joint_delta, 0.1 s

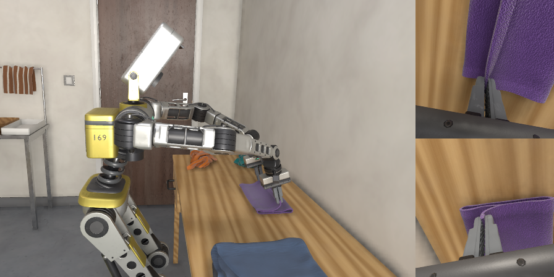R joints 88 8 -113 50 -88 59 -46, 627 -77 827, 29 1 -96, -96 -3 -29, 4. L joints 88 24 -108 62 85 -60 -45, 619 173 827, 29 1 -96, -96 -3 -29, 4. Torso joints 377. Base. Camera 167 -1209 1363, 13 96 -24, 99 -12 5

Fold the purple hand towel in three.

R468468505420500478460496 L473472504439492526477499 B500500500
